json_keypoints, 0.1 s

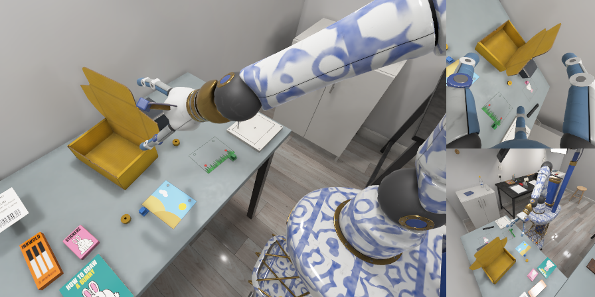R 589 108 279, 81 -2 -59, 21 -93 31, 142, tips 0 -82 147, 71 41 147, -71 41 147. Base. Camera 257 358 651, 33 -53 -78, -84 -55 2
{"arm": {"points": [492.2, 109.7, 350.2, 572.1, 182.9, 254.2, 606.0, 32.7, 304.7], "thumb": [0.0, -81.9, 146.7], "index": [70.8, 40.8, 146.7], "middle": [-70.7, 40.8, 146.7]}, "base": [0.0, 0.0, 0.000]}

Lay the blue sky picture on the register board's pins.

{"arm": {"points": [484.6, 167.8, 338.8, 560.4, 240.4, 239.0, 600.2, 93.1, 293.7], "thumb": [0.0, -81.8, 146.7], "index": [70.7, 40.8, 146.8], "middle": [-70.7, 40.8, 146.8]}, "base": [-0.2, -0.2, 0.000]}
